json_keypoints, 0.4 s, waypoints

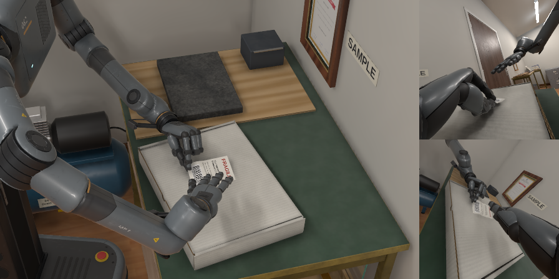R 553 -259 943, 7 24 -97, 20 95 25, 27, tips 59 103 74, 33 140 101, 6 153 102, -22 144 97. L 496 -67 918, 35 -71 -61, -65 28 -70, 0, tips 16 -38 123, 24 -48 124, 6 -45 64, -14 -43 57. Camera 650 -1255 2077, -6 74 -67, 100 9 0
{"right": {"points": [544.6, -288.2, 1059.5, 548.5, -281.5, 937.5, 557.6, -237.2, 949.2], "thumb": [58.6, 103.2, 73.9], "index": [32.9, 139.6, 100.5], "middle": [5.6, 153.1, 101.6], "ring": [-21.9, 144.2, 97.0]}, "left": {"points": [454.4, 19.0, 990.9, 489.3, -64.0, 910.9, 502.4, -69.6, 925.0], "thumb": [16.4, -38.2, 123.0], "index": [23.6, -48.1, 124.1], "middle": [5.6, -44.9, 64.2], "ring": [-13.6, -42.9, 56.8]}}

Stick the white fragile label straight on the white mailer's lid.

{"right": {"points": [544.1, -288.6, 1059.7, 548.1, -281.6, 937.8, 557.1, -237.7, 949.4], "thumb": [58.3, 103.6, 74.0], "index": [33.8, 142.5, 96.8], "middle": [5.6, 153.2, 101.4], "ring": [-22.1, 144.3, 96.8]}, "left": {"points": [442.8, 5.2, 990.0, 485.8, -73.4, 909.4, 499.2, -77.9, 923.5], "thumb": [20.5, -43.3, 121.6], "index": [22.6, -42.1, 122.1], "middle": [5.6, -44.8, 64.3], "ring": [-13.4, -43.0, 56.8]}}
